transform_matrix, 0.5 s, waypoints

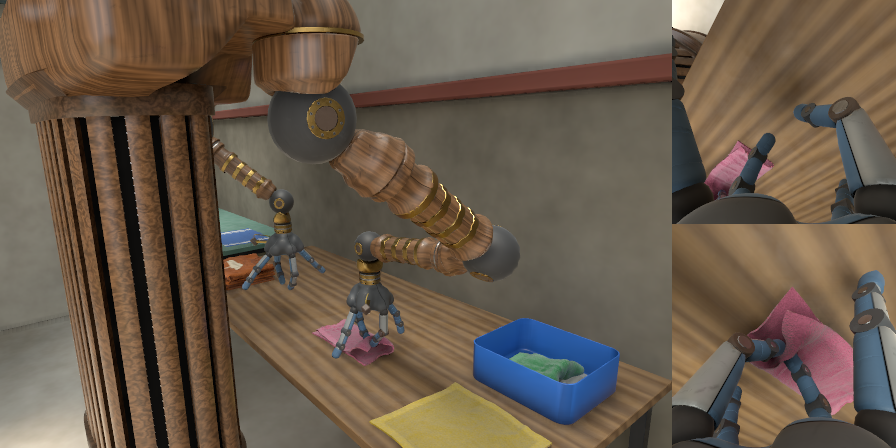R 501 89 38, 0 0 -100, 8 100 0, 2, tips 0 -10 175, 123 0 175, 0 11 175, -116 0 177. L 473 476 123, 0 0 -100, 14 99 0, 44, tips 0 32 179, 146 0 157, 0 -32 179, -144 0 159. Base. Camera -314 -770 649, 62 76 -22, 77 -64 -4
right matrix: -0.997 0.080 -0.001 0.501 0.080 0.997 0.002 0.089 0.001 0.002 -1.000 0.038; gripper: 0.002; thumb: 0.000 -0.010 0.175; index: 0.123 0.000 0.175; middle: 0.000 0.011 0.175; ring: -0.116 0.000 0.177
left matrix: -0.990 0.140 -0.004 0.473 0.140 0.990 -0.001 0.476 0.004 -0.001 -1.000 0.123; gripper: 0.044; thumb: 0.000 0.032 0.179; index: 0.146 0.000 0.157; middle: 0.000 -0.032 0.179; ring: -0.144 0.000 0.159
base: 0.000 0.000 0.000

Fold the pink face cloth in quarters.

right matrix: -0.997 0.079 -0.001 0.501 0.079 0.997 0.004 0.082 0.001 0.004 -1.000 0.026; gripper: 0.011; thumb: 0.000 -0.020 0.178; index: 0.141 0.000 0.162; middle: 0.000 0.020 0.178; ring: -0.140 0.000 0.162
left matrix: -0.989 0.148 -0.014 0.472 0.148 0.989 0.003 0.476 0.014 0.001 -1.000 0.123; gripper: 0.043; index: 0.145 0.000 0.157; ring: -0.146 0.000 0.157
